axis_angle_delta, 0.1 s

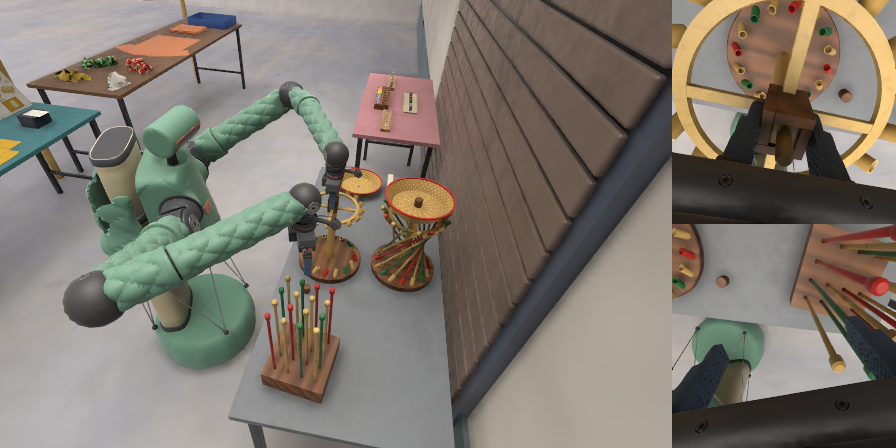R 495 -551 1112, 0 0 -100, 0 -100 0, 110. L 647 -223 1045, 0 0 -100, -36 -93 0, 38. Base. Camera 407 -1263 1868, 18 73 -66, 98 -19 5

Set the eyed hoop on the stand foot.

right position: 0.0 0.0 0.0; rotation: -0.68 -0.73 0.04 0.1
left position: 0.0 0.0 -0.1; gripper: 6.4
